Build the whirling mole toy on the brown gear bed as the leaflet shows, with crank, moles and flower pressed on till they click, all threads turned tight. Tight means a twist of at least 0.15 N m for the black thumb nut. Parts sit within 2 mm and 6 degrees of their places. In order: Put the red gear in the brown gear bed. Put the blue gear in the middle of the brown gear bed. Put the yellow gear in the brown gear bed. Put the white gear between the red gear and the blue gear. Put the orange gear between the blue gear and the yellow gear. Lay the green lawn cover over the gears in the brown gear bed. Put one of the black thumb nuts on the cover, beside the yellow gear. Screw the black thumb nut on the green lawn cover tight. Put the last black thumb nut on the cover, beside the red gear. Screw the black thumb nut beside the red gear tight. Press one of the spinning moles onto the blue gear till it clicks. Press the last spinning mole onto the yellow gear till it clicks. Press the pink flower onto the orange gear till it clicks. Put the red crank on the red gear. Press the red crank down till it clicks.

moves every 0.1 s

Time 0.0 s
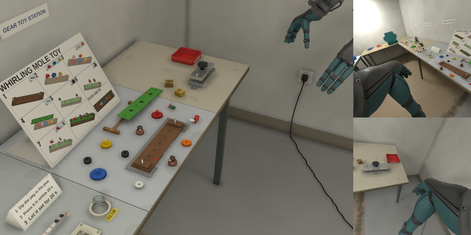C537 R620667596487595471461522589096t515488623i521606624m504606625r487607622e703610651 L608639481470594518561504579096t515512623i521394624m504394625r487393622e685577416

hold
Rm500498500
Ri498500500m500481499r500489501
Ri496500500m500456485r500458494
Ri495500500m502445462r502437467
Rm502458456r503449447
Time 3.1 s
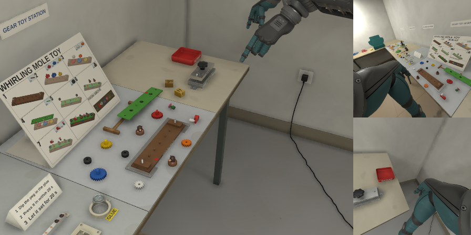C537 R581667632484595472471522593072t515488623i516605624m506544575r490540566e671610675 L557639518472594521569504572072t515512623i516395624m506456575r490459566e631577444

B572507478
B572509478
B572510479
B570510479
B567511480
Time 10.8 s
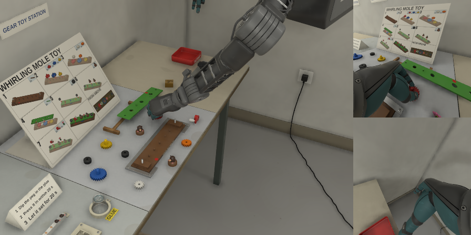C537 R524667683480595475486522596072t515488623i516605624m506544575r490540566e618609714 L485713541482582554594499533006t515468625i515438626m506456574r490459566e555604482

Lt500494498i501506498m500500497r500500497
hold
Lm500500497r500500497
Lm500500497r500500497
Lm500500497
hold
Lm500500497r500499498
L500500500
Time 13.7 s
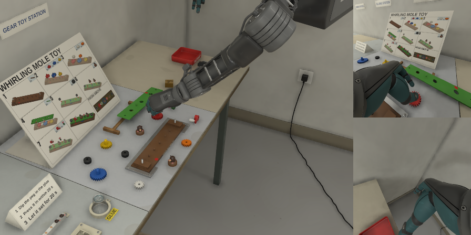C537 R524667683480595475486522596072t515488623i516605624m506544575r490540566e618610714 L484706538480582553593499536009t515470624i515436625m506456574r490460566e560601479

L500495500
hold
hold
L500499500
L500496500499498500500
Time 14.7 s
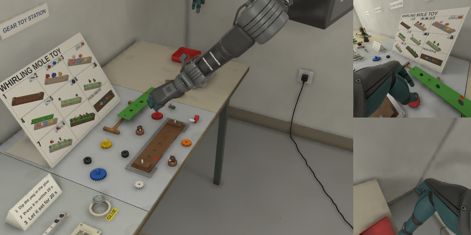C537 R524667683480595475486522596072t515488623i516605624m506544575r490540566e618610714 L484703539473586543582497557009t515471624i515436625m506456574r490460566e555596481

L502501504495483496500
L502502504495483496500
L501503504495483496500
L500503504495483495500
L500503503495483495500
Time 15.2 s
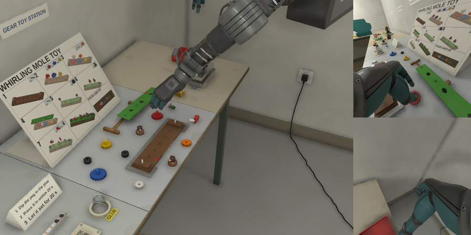C537 R524667683480595475486522596072t515488623i516605624m506544575r490540566e618610714 L485704540470592525560498580009t515471624i515436625m506456574r490460566e544599487

L500504503496483496500
L500505502496486497500
L500506501497490498500
L499504500498494498500
hold
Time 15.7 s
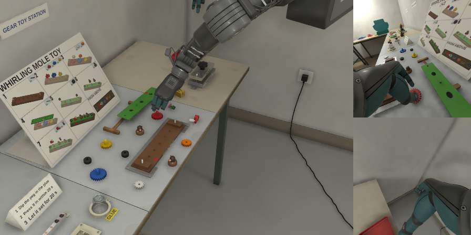C537 R524667683480595475486522596072t515488623i516605624m506544575r490540566e618610714 L485706540470594514544500590009t515471624i515436625m506456574r490460566e534602493

hold
hold
L501505499
L501509497
L501511497500499500500
L501510498
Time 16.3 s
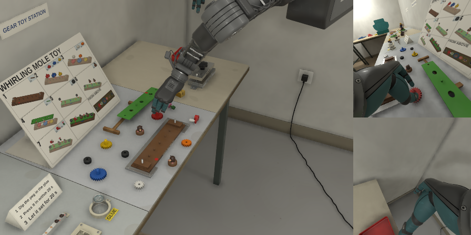C537 R524667683480595475486522596072t515488623i516605624m506544575r490540566e618610714 L485709539470594514543500590009t515471624i515436625m506456574r490460566e533602495

L501510499
L501509499
L500506500
L500502500
hold
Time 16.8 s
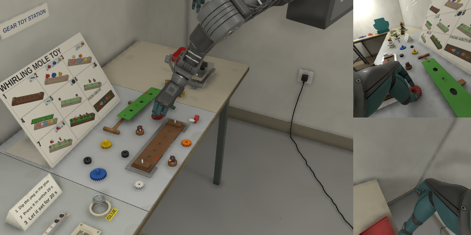C537 R524667683480595475486522596072t515488623i516605624m506544575r490540566e618610714 L485712539470594514543500590009t516470624i515436625m506456574r490460566e531603497

Lt499496500i500504500
hold
Li500504500
Lt500498499i500502499
Lt500495498i501506498m500500497r500499498
Lr500500497
Lm500500497
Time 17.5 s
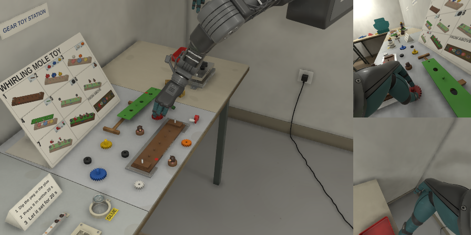C537 R524667683480595475486522596072t515488623i516605624m506544575r490540566e618610714 L485712539470594514543500590008t515470624i515438625m506456572r490460564e531603497

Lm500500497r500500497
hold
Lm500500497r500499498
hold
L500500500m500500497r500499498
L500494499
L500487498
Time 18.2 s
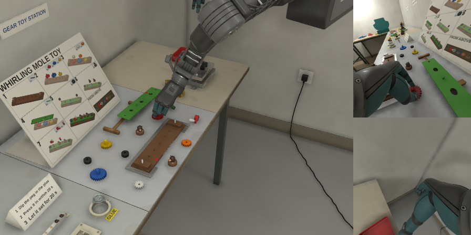C537 R524667683480595475486522596072t515488623i516605624m506544575r490540566e618610714 L485712539470594514543500590008t515470624i516438625m507456567r490459559e531603496

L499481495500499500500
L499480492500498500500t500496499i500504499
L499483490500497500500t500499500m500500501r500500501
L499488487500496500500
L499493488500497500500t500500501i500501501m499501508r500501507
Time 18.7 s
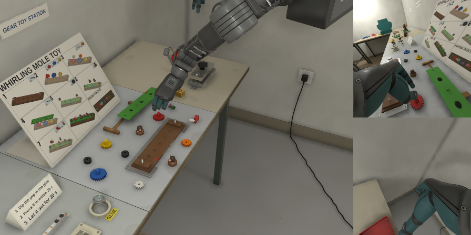C537 R524667683480595475486523596072t515488623i516605624m506544575r490540566e618610714 L485703534469594513539500592002t515466623i516442624m507456567r490459560e539600490

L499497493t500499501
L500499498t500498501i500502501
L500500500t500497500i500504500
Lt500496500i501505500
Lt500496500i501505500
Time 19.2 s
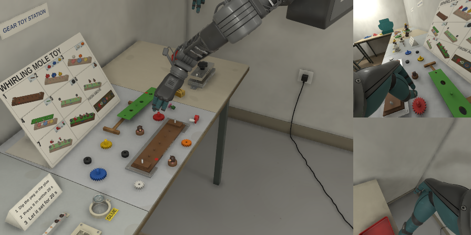C537 R524667683480595475486522596072t515488623i516605624m506544575r490540566e618610714 L485702532469594512538500592000t515463624i516445626m506457574r490460566e541600489

Lt500508500i499494500
Li499489499
hold
Li499493500
hold
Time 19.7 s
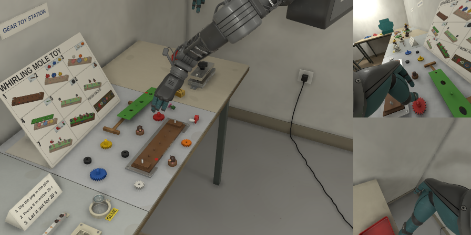C537 R524667683480595475486522596072t515488623i516605624m506544575r490540566e618610714 L485702532469594512538500592009t515470624i516437625m506457574r490460566e541600489

hold
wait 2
L502500506500501500500
L503501511500503500500
L504501513500503500500
L503502510500503500500
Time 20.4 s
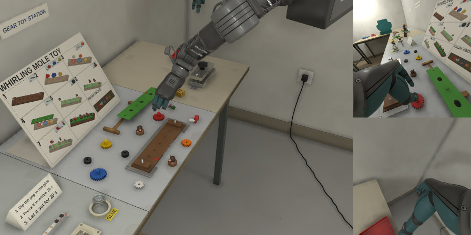C537 R524667683480595475486522596072t515488623i516605624m506544575r490540566e618610714 L486702536470594513541500591010t515471624i515436625m506457574r490460566e539600490

L502503507500503500500
L502504505
L501506503500501500500
L500507501
L500505500
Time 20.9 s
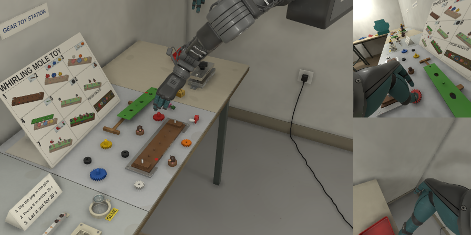C537 R524667683480595475486522596072t515488623i516605624m506544575r490540566e618610714 L487705538470594514544500590010t515471624i515436625m506457574r490460566e536601492

hold
hold
hold
L500504499
L501509498
L501512498
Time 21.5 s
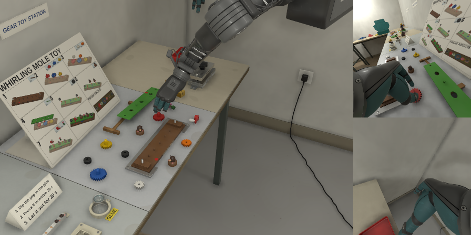C537 R524667683480595475486522596072t515488623i516605624m506544575r490540566e618610714 L487707538470594514544500590010t515471624i515436625m506457574r490460566e535601493

L500512498
L500511499
L500509500
L500505500
L500502500
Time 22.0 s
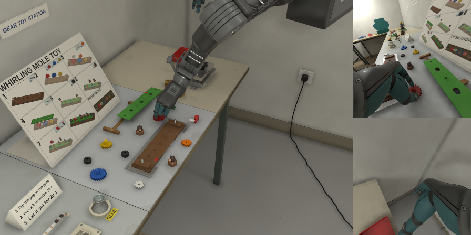C537 R524667683480595475486522596072t515488623i516605624m506544575r490540566e618610714 L487712537470594514544500590010t515471624i515436625m506457574r490460566e532603495

hold
Lt500495500i500505500
hold
Li500501500
Lt500499500i500503499
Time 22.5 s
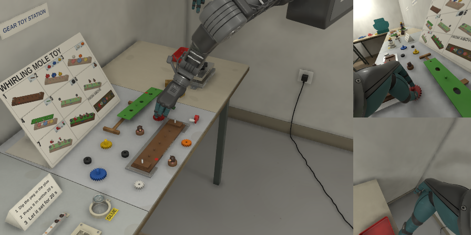C537 R524667683480595475486522596072t515488623i516605624m506544575r490540566e618610714 L487712537470594514544500590004t515467624i515439626m506457574r490460566e532603496

Lt500495499i501507498m500500497r500500497
hold
Lm501500497r500500497
Lt500497499i500503499m501500497r500500497
Lm500500497
Lm500500497r500499498
hold
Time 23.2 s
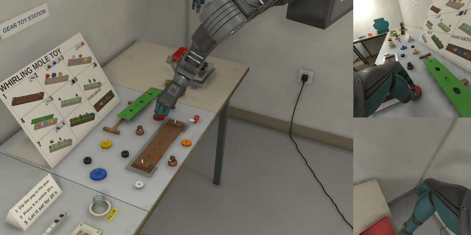C537 R524667683480595475486522596072t515488623i516605624m506544575r490540566e618610714 L487712537470594514544500590003t515466624i516441625m506456569r490459561e532603496

L500496499
L500489498
L500484496500499501500
L500483495
L499484494500498500500
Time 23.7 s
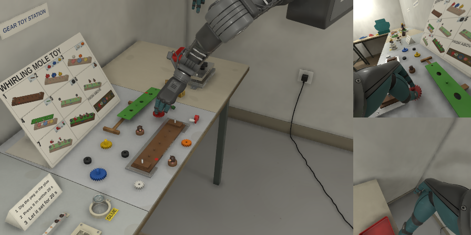C537 R524667683480595475486523596072t515488623i516605624m506544575r490540566e618610714 L487707536469594514543501590003t515467624i516441625m507456568r490459561e536601492

L499486491500497500500
L498489487500496500500
L498492484500495500500
L498495479500494500500
L497497473500492500500
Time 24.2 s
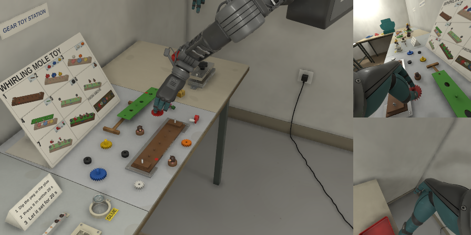C537 R524667683480595475486522596072t515488623i516605624m506544575r490540566e618610714 L486701529468594512535500594003t515467624i516441625m507456568r490459561e543598487

L496499465500490500500
L495500457500488500500
L495500451500487500500
L495500448500486499500e518498491
L494500449500486499500
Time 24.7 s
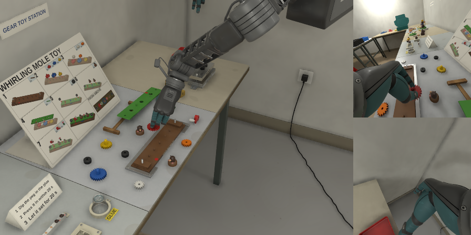C537 R524667683480595475486523596072t515488623i516605624m506544575r490540566e618610714 L484701505467594505514500599003t515467624i516441625m507456568r490459561e551596483

L494500453500486500500
L495501459500488500500
L497502466500491500500
L498504474500494500500
L498507482499496500500
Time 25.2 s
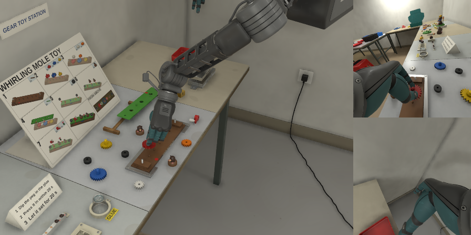C537 R524667683480595475486523596072t515488623i516605624m506544575r490540566e618610714 L481702485467594499495500600003t515467624i516441625m507456568r490459561e554595482

L498510490
L499511496
L500509499
L500505500
hold
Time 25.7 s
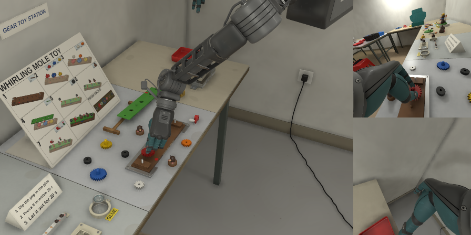C537 R524667683480595475486522596072t515488623i516605624m506544575r490540566e618610714 L481706482467594497494501600003t515467624i516441625m507456568r490459561e551596483

hold
hold
L501500500
L502501499
L502501497
L501501497
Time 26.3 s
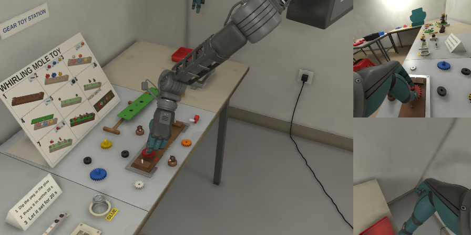C537 R524667683480595475486522596072t515488623i516605624m506544575r490540566e618610714 L481706481467594497493501600003t515467624i516441625m507456568r490459561e551596483

L501502498
L500504500501500500500
L500505500
L500505500
L500505500
